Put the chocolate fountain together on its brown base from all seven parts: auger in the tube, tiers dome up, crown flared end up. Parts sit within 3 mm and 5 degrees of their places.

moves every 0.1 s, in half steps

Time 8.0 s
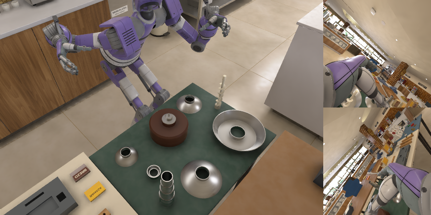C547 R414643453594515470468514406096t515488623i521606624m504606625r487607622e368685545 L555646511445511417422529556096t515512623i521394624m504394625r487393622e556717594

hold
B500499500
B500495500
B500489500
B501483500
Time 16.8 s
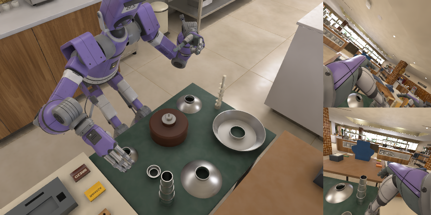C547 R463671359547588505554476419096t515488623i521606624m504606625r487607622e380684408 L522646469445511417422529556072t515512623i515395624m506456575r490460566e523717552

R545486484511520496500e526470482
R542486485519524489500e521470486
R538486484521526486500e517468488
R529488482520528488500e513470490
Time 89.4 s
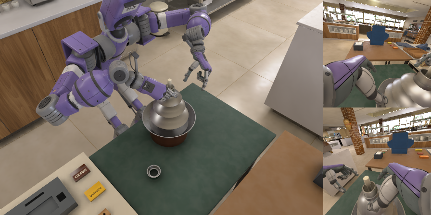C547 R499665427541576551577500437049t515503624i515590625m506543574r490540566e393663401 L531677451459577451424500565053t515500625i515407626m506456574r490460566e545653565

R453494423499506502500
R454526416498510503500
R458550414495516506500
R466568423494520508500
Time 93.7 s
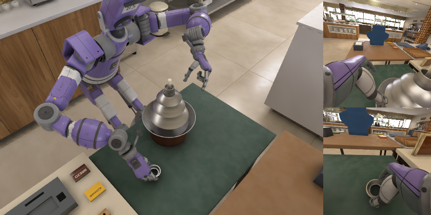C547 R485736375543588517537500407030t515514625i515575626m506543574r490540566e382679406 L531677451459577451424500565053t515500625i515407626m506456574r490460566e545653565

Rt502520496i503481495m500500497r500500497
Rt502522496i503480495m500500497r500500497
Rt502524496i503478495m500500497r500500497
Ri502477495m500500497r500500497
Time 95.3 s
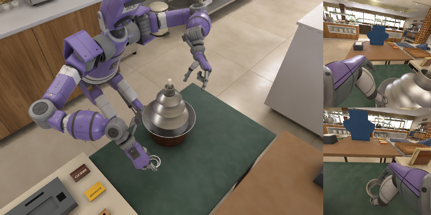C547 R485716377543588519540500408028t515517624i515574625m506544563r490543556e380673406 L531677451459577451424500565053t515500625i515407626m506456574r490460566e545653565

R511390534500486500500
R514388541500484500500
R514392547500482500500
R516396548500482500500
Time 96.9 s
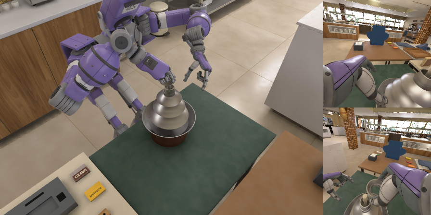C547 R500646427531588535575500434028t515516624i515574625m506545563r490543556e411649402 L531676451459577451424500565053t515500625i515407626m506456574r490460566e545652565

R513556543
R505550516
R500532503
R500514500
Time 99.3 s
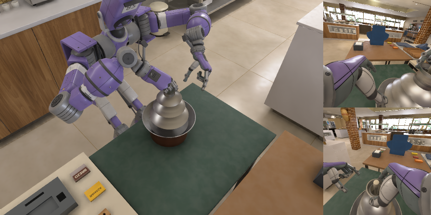C547 R503663433534585540576501435032t514514624i515576626m506545563r490543556e408659400 L531677451459577451424500565053t515500625i515407626m506456574r490460566e545652565

Rt500498500i500502500
Rt500492500i500510500m500499504r500499504
Rt500488500i500514500m500498507r500498506
Rt500488500i500514500m500498508r500498507
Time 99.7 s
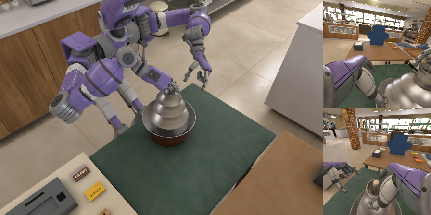C547 R503663433534585540576501435047t514504624i515588626m506543568r490541561e408659400 L531677451459577451424500565053t515500625i515407626m506456574r490460566e545652565

Rt500494500m500500506r500499505
Rt501498500m500500504r500500504
Rr500500502
hold
Rm500500501
Rr500500501
R498498499
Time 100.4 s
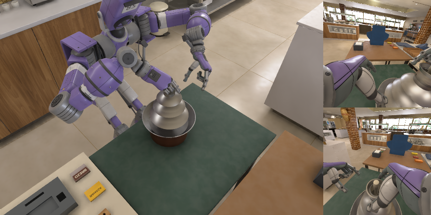C547 R503663433534585540576501435053t515500624i515594626m506543574r490540566e408659400 L531677451459577451424500565053t515500625i515407626m506456574r490460566e545652565

R496492495
R492482491
R487468485
R482456478
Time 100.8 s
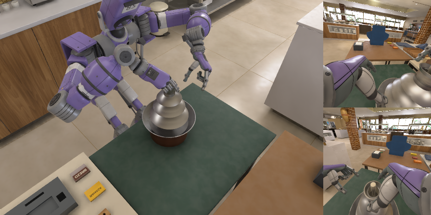C547 R501658430534585540576501435053t515500624i515594626m506543574r490540566e407658401 L531677451459577451424500565053t515500625i515407626m506456574r490460566e545652565

R474448465
R467448451
R464460442e463486502
R467482444
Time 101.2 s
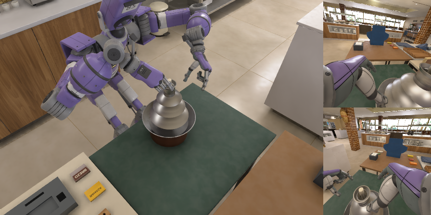C547 R494649420534585540576501435053t515500624i515594626m506543574r490540566e402655401 L531677451459577451424500565053t515500625i515407626m506456574r490460566e545652565

R477500457
R490504477
R497502490
hold
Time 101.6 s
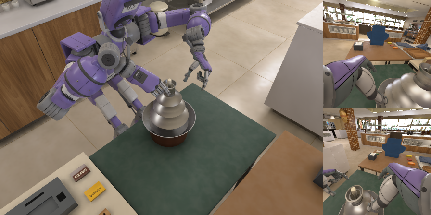C547 R492650416534585540576501435053t515500624i515594626m506543574r490540566e398655401 L531677451459577451424500565053t515500625i515407626m506456574r490460566e545652565

hold
hold
hold
hold
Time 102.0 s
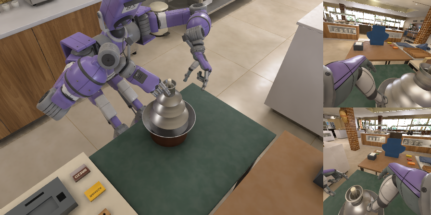C547 R492650416534585540576501435053t515500624i515594626m506543574r490540566e398655401 L531677451459577451424500565053t515500625i515407626m506456574r490460566e545652565

hold
hold
hold
hold
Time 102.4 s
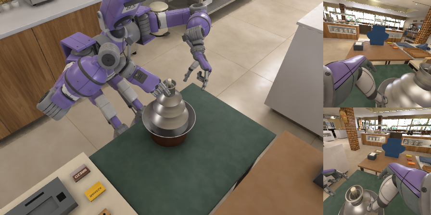C547 R492650416534585540576501435053t515500624i515594626m506543574r490540566e398655401 L531677451459577451424500565053t515500625i515407626m506456574r490460566e545652565

done
